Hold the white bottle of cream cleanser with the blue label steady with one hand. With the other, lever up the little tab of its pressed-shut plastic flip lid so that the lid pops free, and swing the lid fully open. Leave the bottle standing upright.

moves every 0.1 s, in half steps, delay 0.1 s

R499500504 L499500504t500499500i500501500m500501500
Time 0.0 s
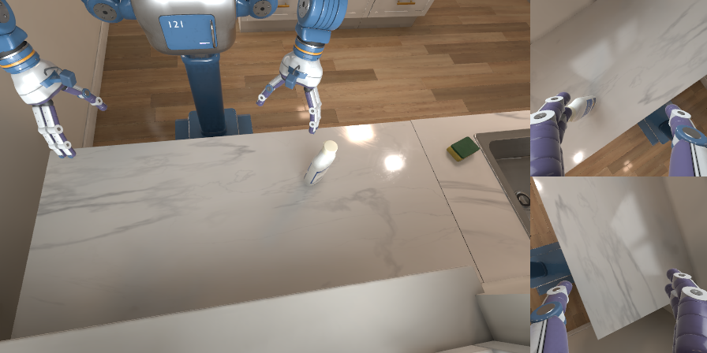C564 R409629340526594478484482403126t500425646i512574647m488574647e380550436 L524631357486595472413502549126t500575645i512426647m488426647e522550456

L509498504499502502500t500488500i500512500m500512500
L524498504498504503500t500494502i500504501m500504501
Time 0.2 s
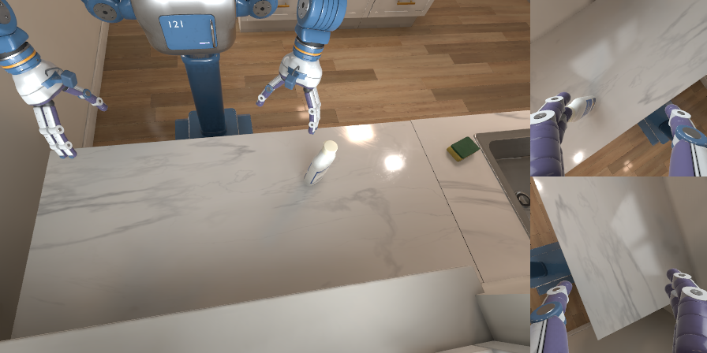C564 R409629341526594478484482403126t500425646i512574647m488574647e380550436 L524631357486595472413502550125t500571646i512430647m488430647e523550456

L550504505497510508500t500487504i500510503m500510503
L579510505495514511500t500499499i500503499m500503499
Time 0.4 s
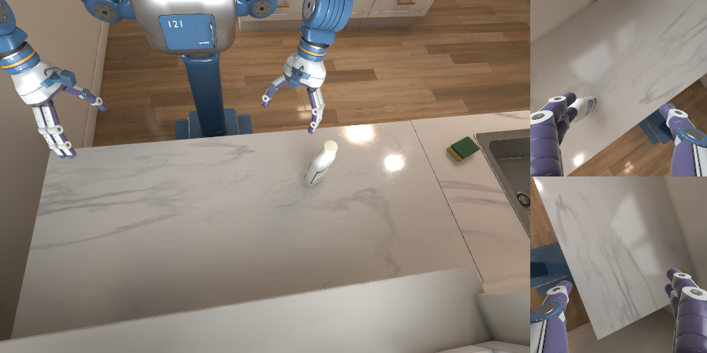C564 R409629341526594478484482403126t500425646i512574647m488574647e380550436 L528631357483594471415500552116t500566648i512433648m488433648e529551457

L598518506493518514500t500501498i500501499m500501499
L604524508493520517500t500503497i500499498m500499498
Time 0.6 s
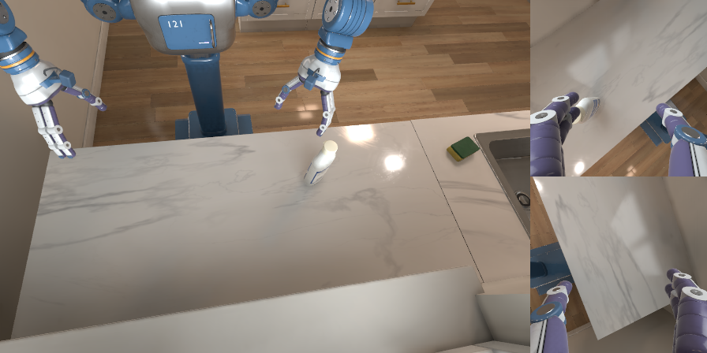C564 R409629340526594478484482403126t500425646i512574647m488574647e380550436 L537633357476592470419497558111t500565647i512437648m488437648e543557458

L599532511490522518500t500499499i500501499m500501499
L589536515486520517500t500491502i500507501m500507501
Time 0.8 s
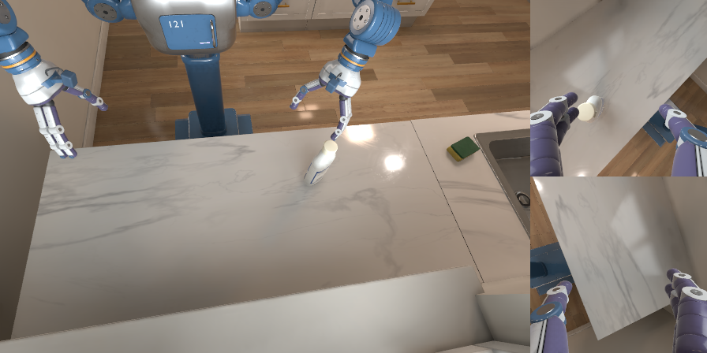C564 R410629340526594478484482403126t500425646i512574647m488574647e380550436 L547636357466589470424493565112t500565646i512437647m488437647e555565459

L577538518483518518500t500480502i500516502m500516502
L567540519480518518500t500495501i500503501m500503501
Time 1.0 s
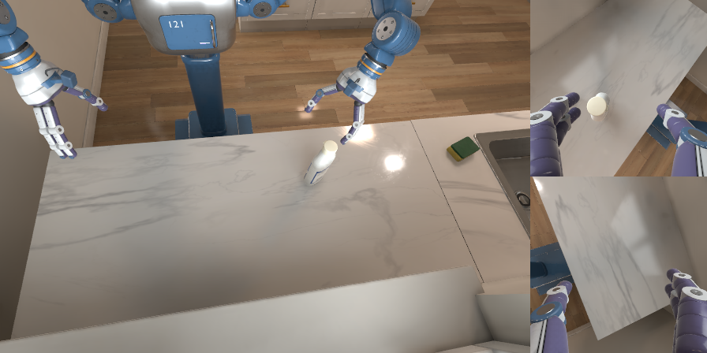C564 R409629340526594478484482403126t500425646i512574647m488574647e380550436 L555641358458584467429492570097t500557648i512443648m488443648e565573461

L561542520479518517500t500507498i500495499m500495499
L556546521478516519500t500511498
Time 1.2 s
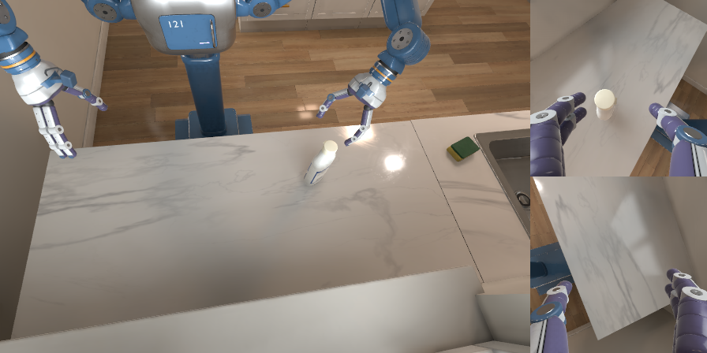C564 R409629341526594478484482403126t500425646i512574647m488574647e380550436 L561645359450578464435494576097t500557647i512443648m488443648e572582463

L553550522478516519500
L549550521479516517500
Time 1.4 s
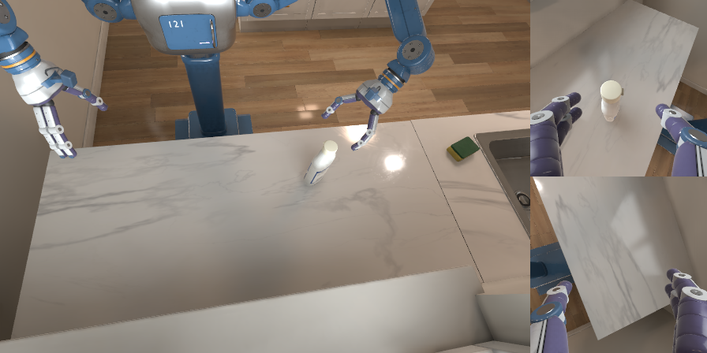C564 R409629341526594478484482403126t500425646i512574647m488574647e380550436 L567651360442571461441496580107t500563646i512439647m488439647e577590463

L539542521483512515500
L525528520488508511500
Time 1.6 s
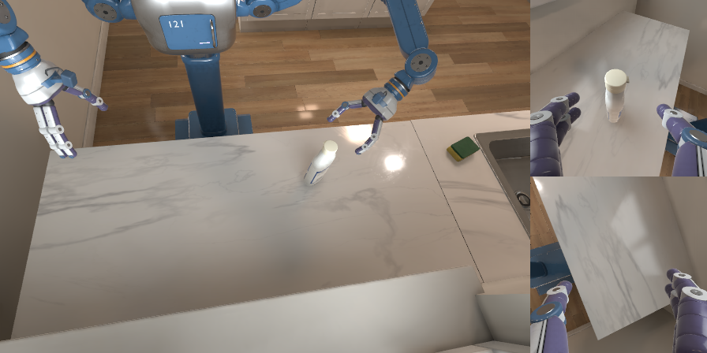C564 R410629340526594478484482403126t500425646i512574647m488574647e380550436 L571656360436565459445498584107t500563646i512438647m488438647e579595462

L513512516494504505500
hold
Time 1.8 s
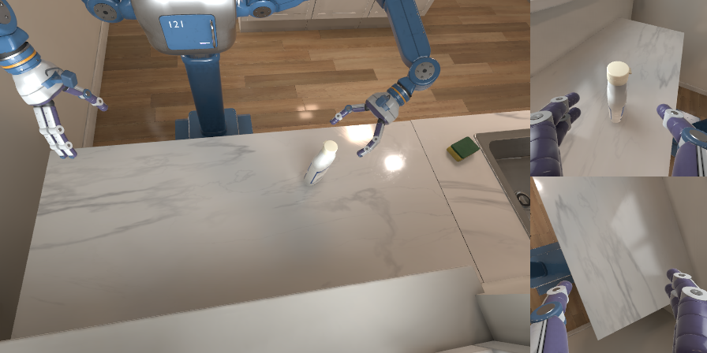C564 R410629340526594478484482403126t500425646i512574647m488574647e380550436 L573658361433562459447500585108t500563646i512438647m488438647e579596460

L497496515
hold
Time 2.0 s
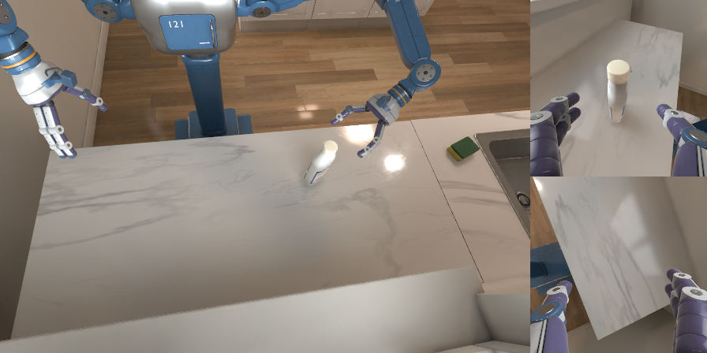C564 R409629340526594478484482403126t500425646i512574647m488574647e380550436 L573658361433562459447500585108t500563646i512438647m488438647e579596460

hold
hold
hold
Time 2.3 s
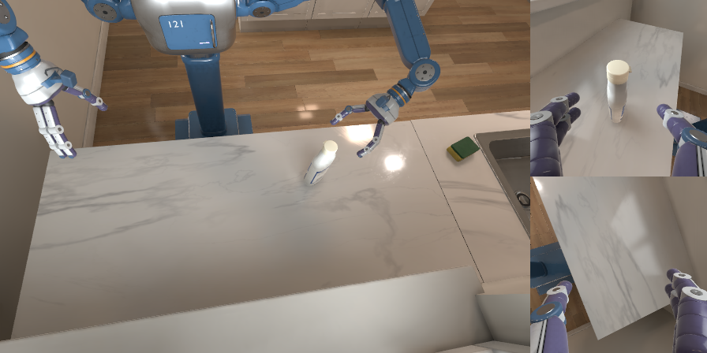C564 R409629340526594478484482403126t500425646i512574647m488574647e380550436 L573658361433562459447500585108t500563646i512438647m488438647e579596460

L499496516
L498494518
hold
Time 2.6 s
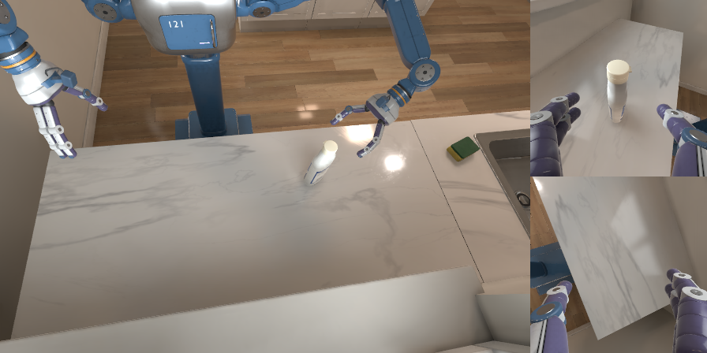C564 R409629340526594478484482403126t500425646i512574647m488574647e380550436 L573658361433562459447500585108t500563646i512438647m488438647e579596461

hold
hold
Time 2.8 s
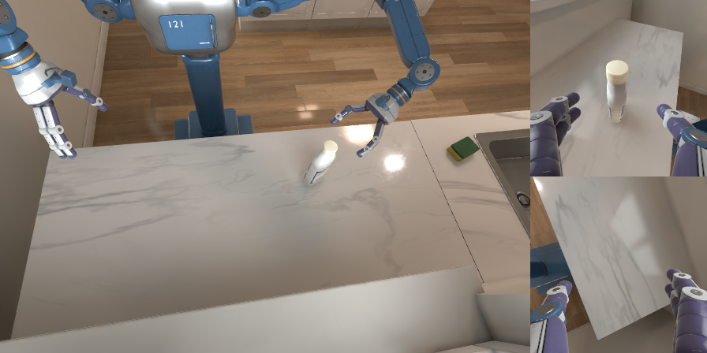C564 R409629340526594478484482403126t500425646i512574647m488574647e380550436 L573658361433562459447500585108t500563646i512438647m488438647e579596461

L495508511t500492500i500506500m500506500
L487522508500496500500t500487500i500511500m500511500
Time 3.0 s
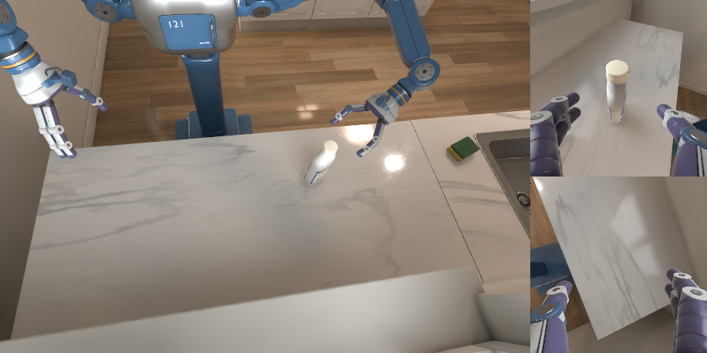C564 R409629340526594478484482403126t500425646i512574647m488574647e380550436 L573658361433562458447500585107t500563646i512439647m488439647e579596460

L477540501501490498500i500511500m500511500
L472554498501488498500t500493500i500511500m500511500
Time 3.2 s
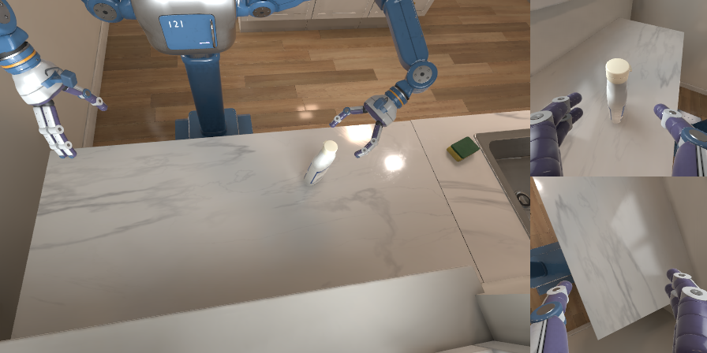C564 R409629340526594478484482403126t500425646i512574647m488574647e380550436 L571661360434562457446500584091t500554646i512446647m488446647e580597460

L469558496503488499500i500511500m500511500
L468554493500488500500t500496500i500511500m500511500
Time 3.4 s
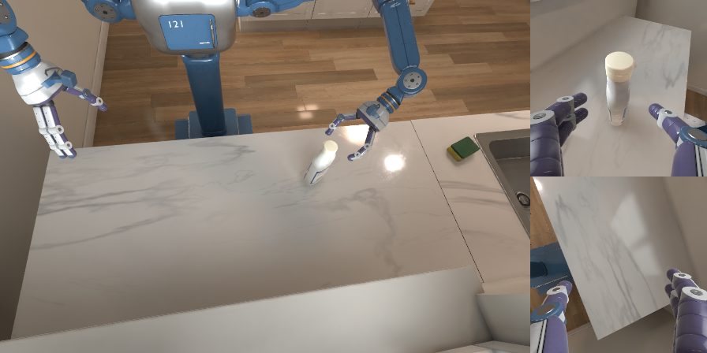C564 R409629341526594478484482403126t500425646i512574647m488574647e380550436 L568668358436562455443500582081t500550646i512452647m488452647e579598458

L468548490500490500500t500494500i500511500m500511500
L472538491t500492500i500512500m500512500
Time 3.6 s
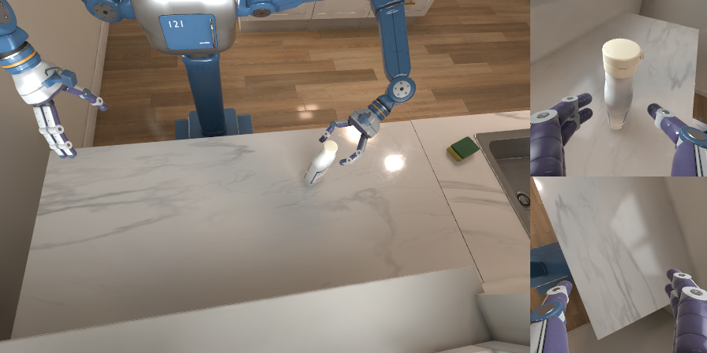C564 R409629340526594478484482403126t500425646i512574647m488574647e380550436 L564674355437562453439500580072t500548646i512459647m488459647e579598455

L477526494501498498500t500492500i500512500m500512500
L482516498t500492500i500511500m500511500
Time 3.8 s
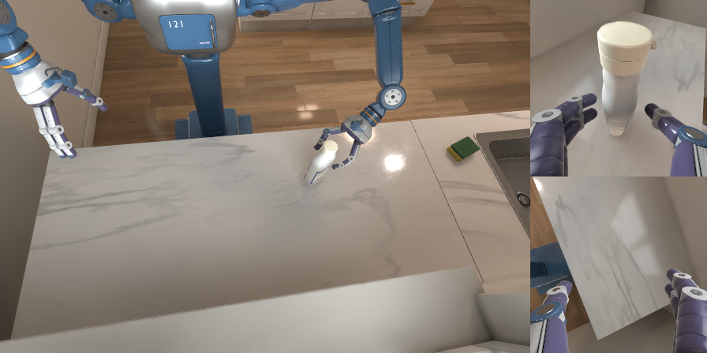C564 R409629340526594478484482403126t500425646i512574647m488574647e380550436 L562678353438562452439500579060t500543646i512466647m488466647e577597450

L491506503t500489500i500506500m500506500
Lt500488500i500501500m500501500
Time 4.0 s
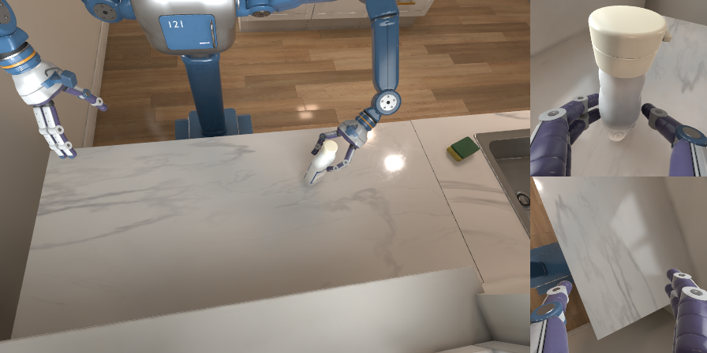C564 R409629340526594478484482403126t500425646i512574647m488574647e380550436 L560680351438563452439500579050t500538646i512472647m488472647e576596448

Lt500498499i500503499m500503499
Lt500494498i500509498m500509498
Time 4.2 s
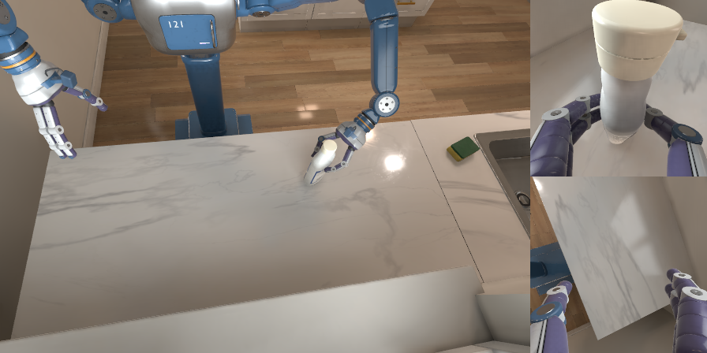C564 R409629340526594478484482403126t500425646i512574647m488574647e380550436 L559680351438562452439500579043t500532646i512472647m488472647e576596448

Lt500487495i500516495m500516495
Lt500482494i500516495m500517495
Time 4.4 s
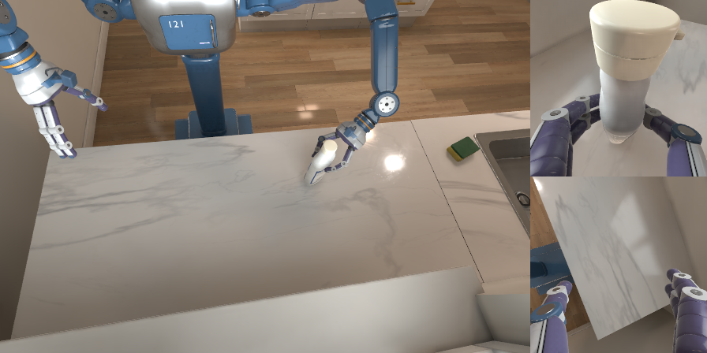C564 R409629340526594478484482403126t500425646i512574647m488574647e380550436 L559680351438562452439500579041t500533645i512474646m488474647e576596448

Lm500515496
L503494514t500479494i500517495m500517495
L502492516
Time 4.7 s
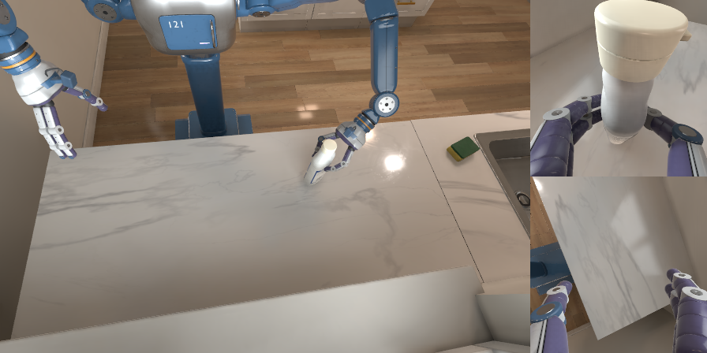C564 R409629340526594478484482403126t500425646i512574647m488574647e380550436 L559680351438562452439500579040t500532645i512475646m488475646e576596448

L503490517
hold
